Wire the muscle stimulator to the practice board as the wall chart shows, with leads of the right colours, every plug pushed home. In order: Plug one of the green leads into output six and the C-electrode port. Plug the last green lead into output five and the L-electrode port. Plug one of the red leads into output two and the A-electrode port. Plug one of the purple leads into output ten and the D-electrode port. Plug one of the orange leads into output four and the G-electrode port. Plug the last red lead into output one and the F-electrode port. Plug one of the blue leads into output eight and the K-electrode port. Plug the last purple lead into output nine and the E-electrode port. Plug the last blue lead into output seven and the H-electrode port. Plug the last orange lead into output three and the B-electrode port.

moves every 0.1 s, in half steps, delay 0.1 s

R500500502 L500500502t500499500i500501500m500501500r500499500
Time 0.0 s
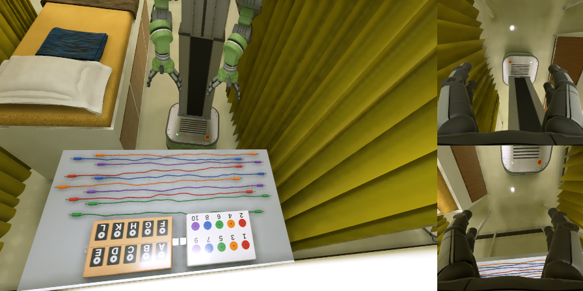C557 R463679445500600500600500499126t518426647i518574647m482574647r482426647e452644516 L535679442500600500400500502126t518574647i518426647m482426647r482574647e551644512

R492500495t500506500i500494500m500494500r500506500 L506498497496494498500t500494500i500506500m500506500r500494500
R479498486t500512500i500489500m500489500r500511500 L517498486493484493500t500488500i500512500m500512500r500488500
R452498476t500511500i500489500m500489500r500511500 L529496472485470485500t500489500i500512500m500512500r500488500
R419500462t500509499i500489499m500489499r500510499 L539496463478454478500t500491500i500511500m500511500r500489500
R396500456500498502500t500506500i500489500m500489500r500511500 L544496460472446473500t500494500i500511500m500511500r500489500
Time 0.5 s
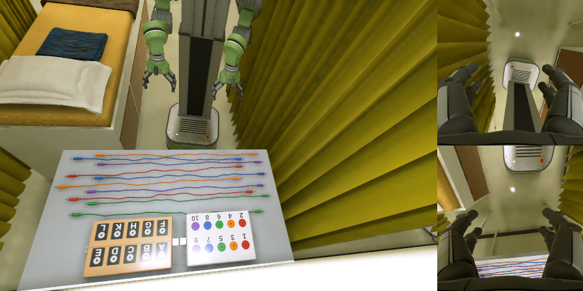C557 R455679441500600500600500499108t518438647i518562647m482562647r482438647e453643513 L539678437509599493401507485107t518562647i518439647m482439647r482561647e551646511

R415498466t500505500i500489500m500489500r500511500 L544496460471444471500t500495500i500511500m500511500r500489500e495520488
R457498486t500505500i500488500m500488500r500512500 L533496471478458478500t500495500i500511500m500511500r500489500
Rt500507500i500489500m500489500r500511500 L515496489489480491500t500493500i500511500m500511500r500489500
Rt500508500i500489500m500489500r500511500 Lt500492500i500511500m500511500r500489500
Rt500508500i500488500m500488500r500512500 Lt500491500i500512500m500512500r500488500
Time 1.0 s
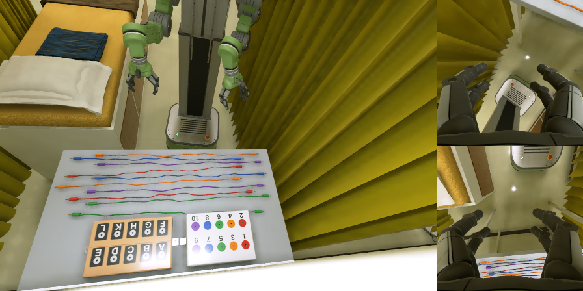C557 R441679435499600501600501500082t518447647i518545647m482545647r482454647e452642506 L548677429529594482415517449082t518552647i518455647m482455647r482545647e550651508

Rt500509500i500488500m500488500r500512500 Lt500491500i500512500m500512500r500488500
Rt500509500i500488500m500488500r500512500 Lt500491500i500512500m500512500r500488500
Rt500509500i500488500m500488500r500512500 Lt500492500i500512500m500512500r500488500
Rt500510500i500488500m500488500r500512500 Lt500490500i500513500m500513500r500487500
R500498502t500512500i500487500m500487500r500513500 Lt500488500i500513500m500513500r500487500
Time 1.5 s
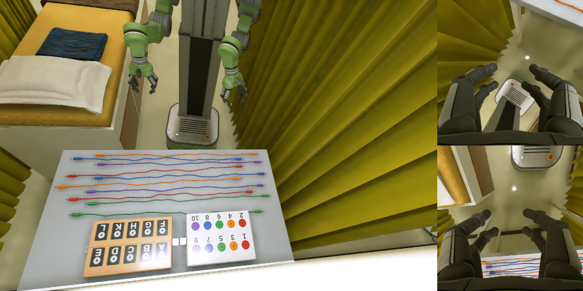C557 R441679435499600500600501500051t518461647i518528647m482528647r482471647e452642506 L548678429529594482415517450051t518539647i518472647m482472647r482528647e550651508

Rt500512500i500487500m500487500r500513500 Lt500488500i500513500m500513500r500487500
Rt500512500i500494500m500494500r500508500 Lt500487500i500506500m500506500r500494500
Rt500513500i500494500m500494500r500506500 Lt500487499i500506499m500506499r500494499
Rt500513500r500504500 Lt500487500
Rt500506498i500488496m500488496r500511496 Lt500494498i500513496m500513496r500487496
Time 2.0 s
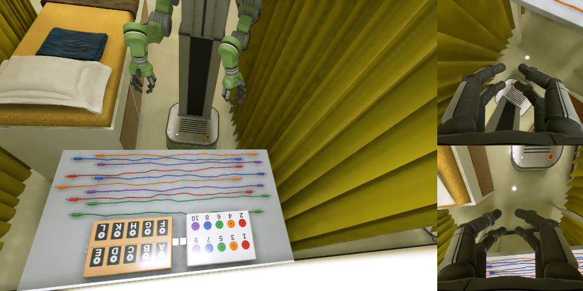C557 R441679435499600500600501500022t518478647i518516647m482516647r482485647e452642506 L548677430529594482415517450021t518521647i518484647m482484647r482516647e550651508

Rt500501500i500498500m500498500r500502500 Lt500501500i500501500m500501500r500499500
Rt500503499i500496499m500496499r500503499 Lt500497499i500502499m500502499r500498499
R494504497501490506500t500515495i500484492m500484492r500516492e499508492 L506498497498496496500t500484494i500515492m500515492r500485492
R483514490503478512500t500501501i500503501m500503501r500497501 L517498486495488493500t500497500i500497501m500497501r500503501
R468524477510460523500t500498502m500506502 L533498469487474489500t500494498i500510496m500510496r500490496
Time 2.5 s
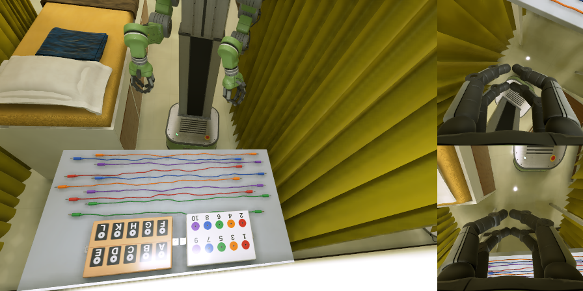C557 R441679435497600501600503502001t518489645i518506645m482507645r482493645e451643506 L549677429531593482416518449002t518511645i518493644m482493644r482507644e550651507

R453530464517442534500t500496502e500512456 L549498452480460482500t500505503i500492504m500494503r500506503e495506484
R448528453521432538500i500504501 L555498445476454476500
R448520449524430540500r500499500 L555496443476452476500
R455508448528430541500 L553496445476452476500
R461498444533430539500 L553500449476452476500i500499500
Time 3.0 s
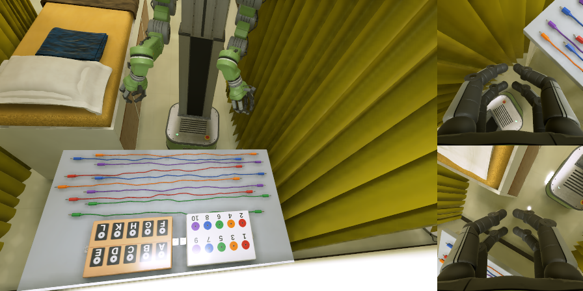C557 R427686423463592508577526559009t518487647i518512647m482512647r482488647e452645494 L563677415554582482446518418008t518513647i518488647m482489646r482511646e547652498

R467488439537432538500 L553500449474452476500
R474480437539434538500 L551502448474452476500
R482472436539438536500 L547502450478458478500
R489470441539444534500 L542504454482464482500
R494472453532456527500 L535502465485474487500
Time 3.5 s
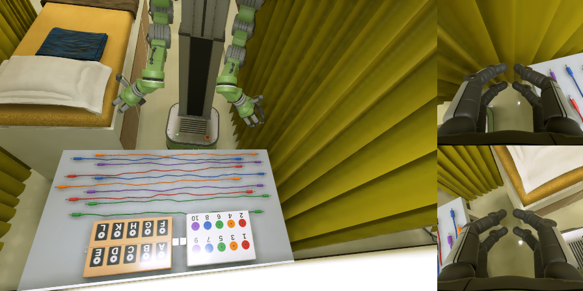C557 R419682408433574506526516595009t518487647i518512647m482512647r482488647e455641480 L575677403574567494485507401009t518513647i518488647m482488647r482512647e545653480

R499478468520472518500 L524500478491486491500
R499486484511484511500 L513498491
hold
R500496502
hold
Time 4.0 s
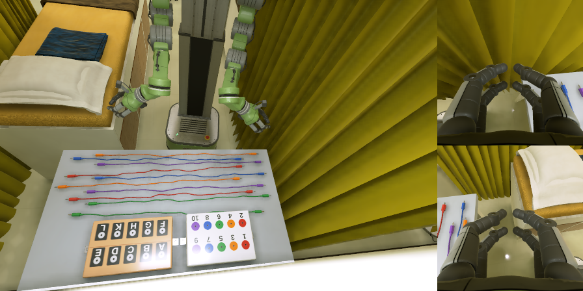C557 R418677399421562501501499600009t518487647i518512647m482512647r482488647e457639475 L581677397579561499498501400009t518513647i518488647m482488647r482512647e545652472

hold
hold
hold
B504499501
B511496502
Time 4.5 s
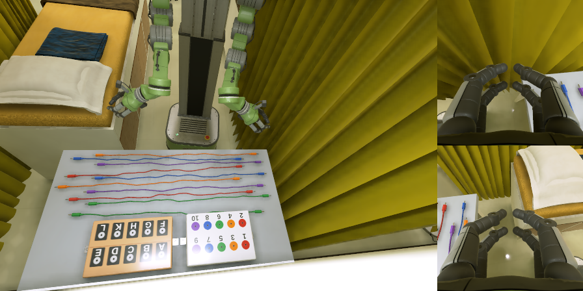C557 R418677399421562501501500600009t518487647i518512647m482512647r482488647e457639475 L581677396579561499498501400009t518513647i518488647m482488647r482512647e545652472

B520493504
B527491506
B534490507
B540487508
B545486509
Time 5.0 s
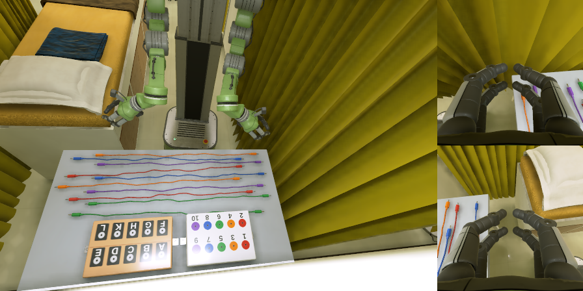C557 R416677387421562500500500600009t518487647i518512647m482512647r482488647e455639463 L580677387579562500500501400009t518513647i518488647m482488647r482512647e542652461

B548485510
B551484510
B553482511
B555482511
B555483511
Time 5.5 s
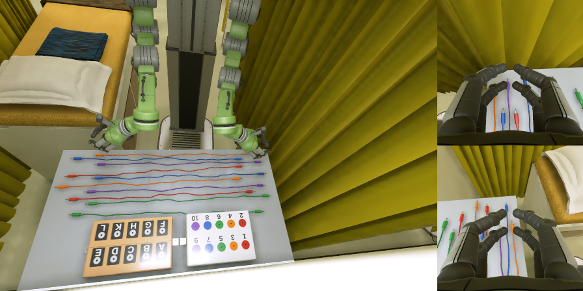C557 R413677357421562497496500600009t518487647i518512647m482512647r482488647e449639435 L576677363579562503503501400009t518513647i518488647m482488647r482512647e536652437

B554483511
B551484511
B548485510
B543486509
B539487508
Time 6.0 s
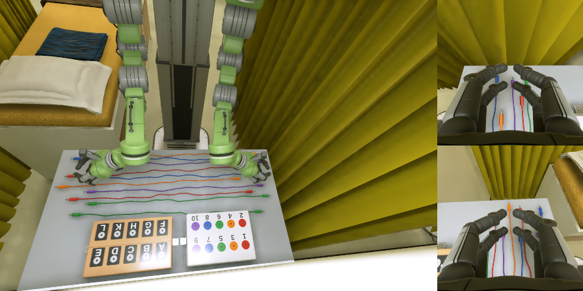C557 R411677322422562494492500600009t518487647i518512647m482512647r482488647e443639405 L574678336579561507508501400009t518513647i518488647m482488647r482512647e530652410

B533489506
B526492505
B518494504
B510497502
hold
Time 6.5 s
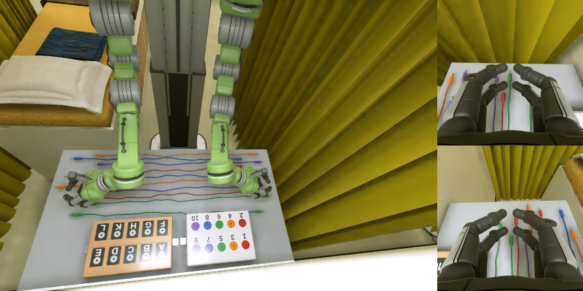C557 R410678305422562492490499599009t518487647i518512647m482512647r482488647e441639387 L573678322578561509510501401009t518513647i518488647m482488647r482512647e528652395

hold
hold
L500500500
hold
R498502498
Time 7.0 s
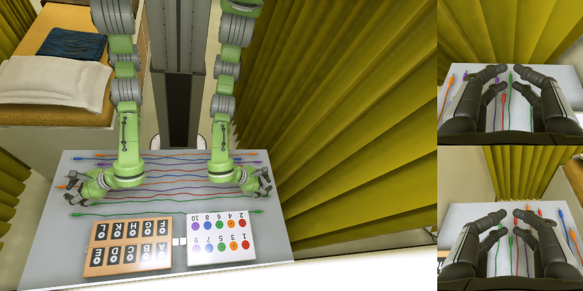C557 R411677307422562492489500599009t518487647i518512647m482512647r482488647e441639386 L573677323578562508510501400009t518513647i518488647m482488647r482512647e528652394

hold
hold
hold
hold
R499508494500504500500 L502506488499502506500
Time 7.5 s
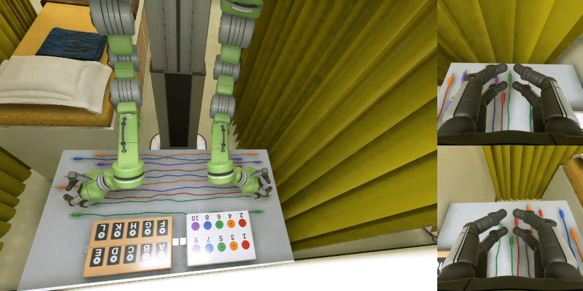C557 R410677306422562492489500599009t518487647i518512647m482512647r482488647e441639386 L573677323578561508510501400009t518513647i518488647m482488647r482512647e528652394

R498520481500510500500 L504518470499504516500
R495534464500518498500 L507534446498504528500
R494546454498524498500 L510546433496506536500
R496550462498522498500 L512554445494508536500
R498548481498516498500e503508447 L509554469495508532500e515500489
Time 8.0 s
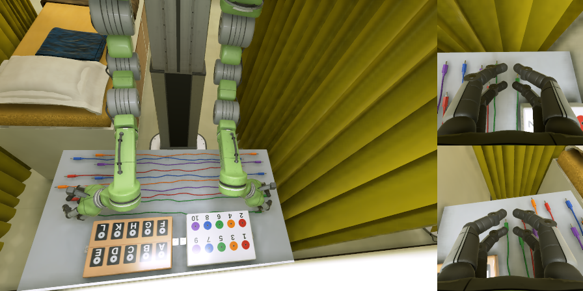C557 R409684299422562502502500600009t518487647i518512647m482512647r482488647e442637373 L574685312566575506507501400009t518513647i518488647m482488647r482512647e531650385

R498532498498510500500 L504538491496504520500
R499514506 L502518502
L499504504
R499502504
hold
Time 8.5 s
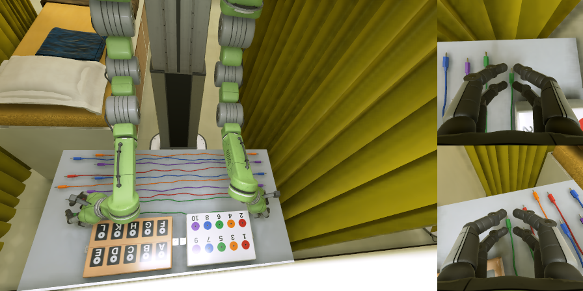C557 R409692297422562508511500599009t518487647i518512647m482512647r482488647e443639366 L575694308554584502504500400009t518513647i518488647m482488647r482512647e534650383

L500500500
hold
hold
R499498504
hold
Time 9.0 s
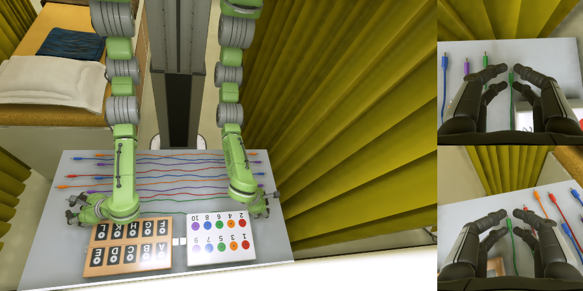C557 R409692296422563508511500599009t518487647i518512647m482512647r482488647e443639366 L575694307554584502504500400009t518513647i518488647m482488647r482512647e534650383

L499498504
L499496506
hold
hold
hold
R498506502500502500500e501488488 Le501488496
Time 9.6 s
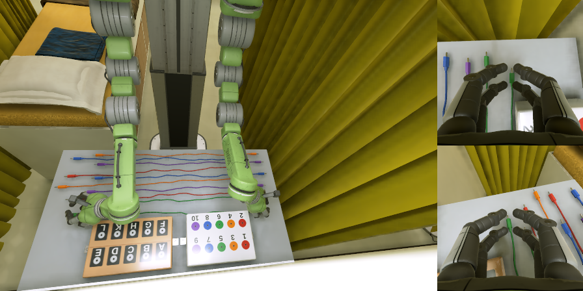C557 R409693296422563508511500599009t518487647i518512647m482512647r482488647e443639366 L575694308555584502504500400009t518513647i518488647m482488647r482512647e534650384

R494516499500504500500e500492482 Le501486496
R496534499500506500500
R500548500
R498540502498502498500
R491528504
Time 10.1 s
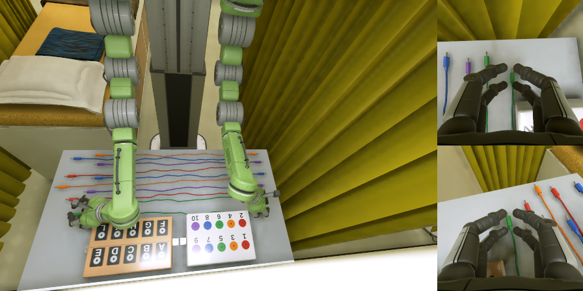C557 R409700296423562511514500599009t518487647i518512647m482512647r482488647e443639362 L575694308555584502504500400009t518513647i518488647m482488647r482512647e534649384

R489518506
R489512506500500500500
R491506504
hold
hold
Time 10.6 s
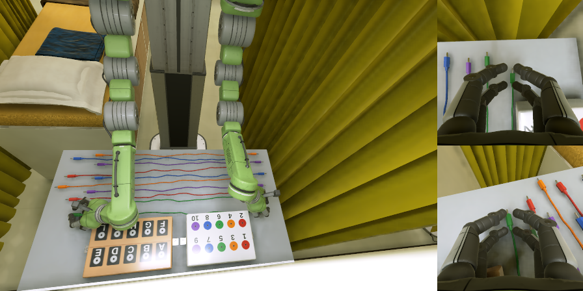C557 R407704296423563511514500599009t518487647i518512647m482512646r482488646e442641362 L575694308554584502504500400009t518513647i518488647m482488647r482512647e534649384

Rr500499501
R495504505m500501501r500498501
hold
hold
R495504505r500497501 L508504500
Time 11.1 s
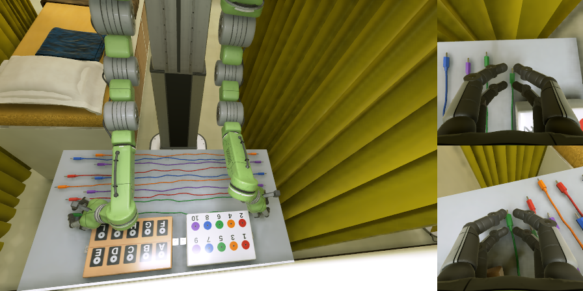C557 R407704296423563511514500599009t518487647i518512647m482512646r482489646e442641362 L575694308554584502504500400009t518513647i518488647m482488647r482512647e534649384

R495504505500502500500m500502501 L519510498500498500500
R495504505 L517520496
R495502505502502500500 L509528496500498500500
R493502505502502500500m500503502r500497502 L502530498500498500500
R493502505500502500500 L498528500
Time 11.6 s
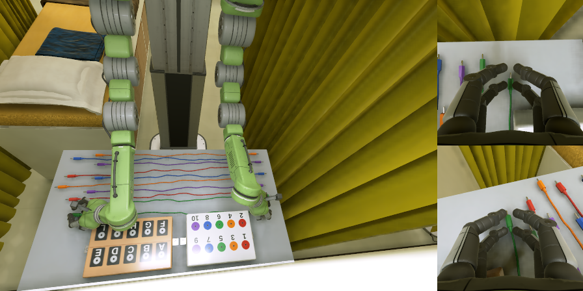C557 R406704296423563512516500599009t518487647i518512647m482512646r482488646e442640361 L579699307554584503505500400009t518513647i518488647m482488647r482512647e536649382

R494502507500502500500 L498522502
R494502507500502500500r500497501 L497518503
L500512502
R497504505 L500510502
hold
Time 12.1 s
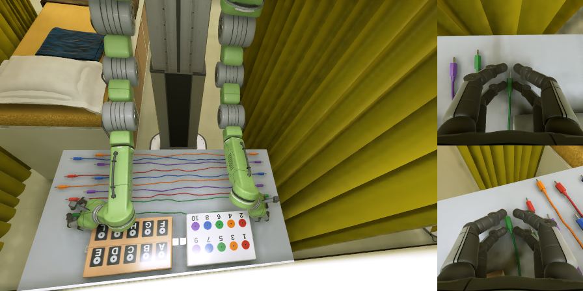C557 R405704296424563513517501599009t518487647i518512647m482513647r482487647e441640361 L579704307554584503506500400009t518513647i518488647m482488647r482512646e536651382

Rr500499500 Lr500501500
hold
R499504504t500503500i500497500m500497500r500503500
Rt500505500i500495500m500494500r500506500
Rt500505500
Rt500505500i500495500m500493499r500507499 Lm500499501r500501501
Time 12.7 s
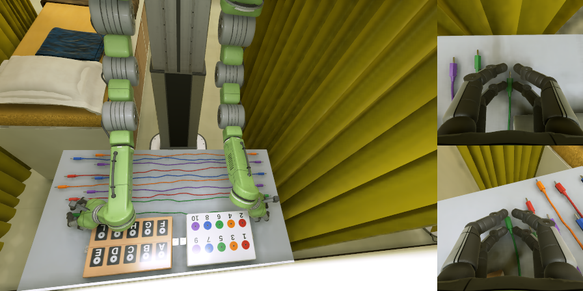C557 R405704296424563513517501599005t518490647i518510647m482511647r482487647e441640361 L579704307554584503506500400009t518513647i518488647m482488646r482512646e536651382

Rt500501499i500499499m500496498r500504498
Rt500510495i500485493m500482491r500518491
Rt500514492i500479488m500476487r500524487
R500500502t500508496i500488494m500485493r500515493
R503492505t500509496i500486493m500483492r500517492 L499506504500500498500
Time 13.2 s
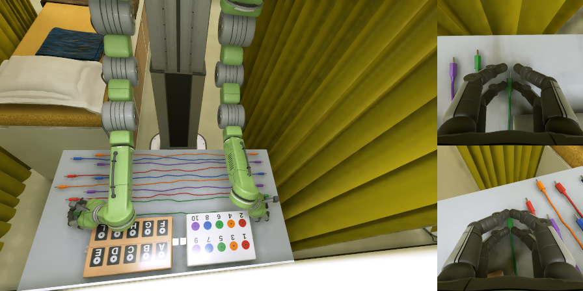C557 R405704296424563513517500599000t518495645i518505645m482508646r482492646e441640361 L579704307554584503505500400009t518513647i518488647m482488646r482512646e536651382

R517478508t500510495i500485492m500481491r500518491 L507506508501502486500
R532464511t500511494i500484491m500480490r500519490e514498511 L516506514502504472500
R546452514t500512494i500483491m500479489r500521490e520496510 L526506520501504465500
R555448518t500513494i500482490m500478488r500522489 L534506524501504465500
R558452516t500513493i500480489m500477487r500523488 L538506524502506470500m500498501
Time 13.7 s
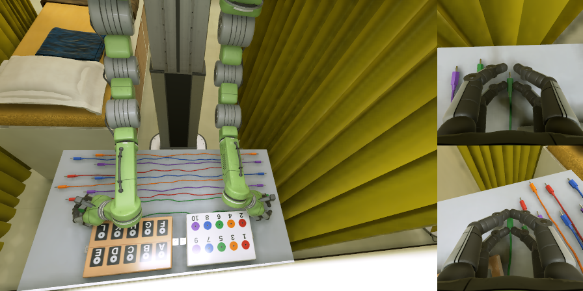C557 R413696298424563513517500599000t518495645i518505645m482508646r482492646e444640364 L582704309570572502503499400009t518513647i518488647m482488646r482513647e534653384

R554462516t500514492i500479488m500475486r500524486 L538506522501506478500
R540472513t500515492i500478488m500474486r500526486 L535506520501506488500
R527482510t500516492i500477487m500473485r500527485 L529504518501504494500
R515490505t500516491i500476486m500472484r500528484 L517494514501504496500
R507494504t500517490i500475484m500471482r500529482 L507482508501506494500
